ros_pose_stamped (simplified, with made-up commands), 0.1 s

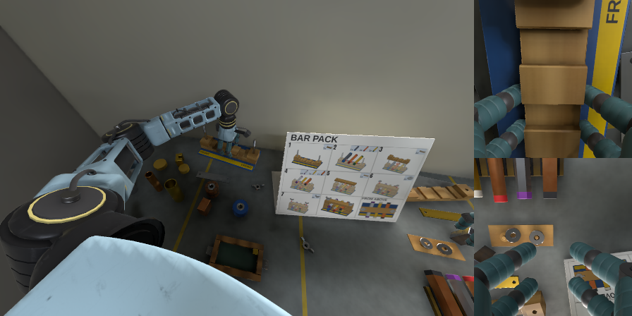R 485 -408 180, 0 0 -100, -29 96 0, 29, tips 19 -22 131, 19 23 131, -19 23 131, -19 -22 131. L 523 298 75, 0 0 -100, -99 -12 0, 43, tips 19 29 130, 19 -30 131, -19 -30 131, -19 29 131. Base. Head 29 50. Camera 126 39 579, 56 31 -77, 48 -88 0
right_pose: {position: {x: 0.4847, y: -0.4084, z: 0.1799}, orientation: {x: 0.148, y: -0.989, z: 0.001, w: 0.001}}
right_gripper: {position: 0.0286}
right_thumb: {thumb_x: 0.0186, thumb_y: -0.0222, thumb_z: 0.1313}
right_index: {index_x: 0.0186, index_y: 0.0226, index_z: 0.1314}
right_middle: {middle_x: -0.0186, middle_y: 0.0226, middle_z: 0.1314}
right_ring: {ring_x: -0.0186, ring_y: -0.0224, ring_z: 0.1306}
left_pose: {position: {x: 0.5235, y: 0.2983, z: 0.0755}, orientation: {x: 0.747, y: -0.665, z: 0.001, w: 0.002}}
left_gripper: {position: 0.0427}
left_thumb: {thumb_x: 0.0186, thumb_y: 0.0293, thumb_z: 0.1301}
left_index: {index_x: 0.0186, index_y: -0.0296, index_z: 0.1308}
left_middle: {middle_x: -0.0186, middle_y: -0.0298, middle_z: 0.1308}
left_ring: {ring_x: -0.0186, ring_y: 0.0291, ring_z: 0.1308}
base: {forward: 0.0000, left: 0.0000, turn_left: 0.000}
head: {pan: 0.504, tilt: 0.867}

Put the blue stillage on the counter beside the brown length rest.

right_pose: {position: {x: 0.4833, y: -0.4094, z: 0.1799}, orientation: {x: 0.148, y: -0.989, z: 0.000, w: 0.000}}
right_gripper: {position: 0.0283}
right_thumb: {thumb_x: 0.0186, thumb_y: -0.0221, thumb_z: 0.1313}
right_index: {index_x: 0.0186, index_y: 0.0222, index_z: 0.1306}
right_middle: {middle_x: -0.0186, middle_y: 0.0222, middle_z: 0.1306}
right_ring: {ring_x: -0.0186, ring_y: -0.0225, ring_z: 0.1306}
left_pose: {position: {x: 0.4946, y: 0.2890, z: 0.1197}, orientation: {x: 0.747, y: -0.665, z: 0.001, w: 0.002}}
left_gripper: {position: 0.0277}
left_thumb: {thumb_x: 0.0186, thumb_y: -0.0033, thumb_z: 0.1161}
left_index: {index_x: 0.0186, index_y: 0.0196, index_z: 0.1029}
left_middle: {middle_x: -0.0186, middle_y: 0.0194, middle_z: 0.1029}
left_ring: {ring_x: -0.0186, ring_y: -0.0195, ring_z: 0.1029}
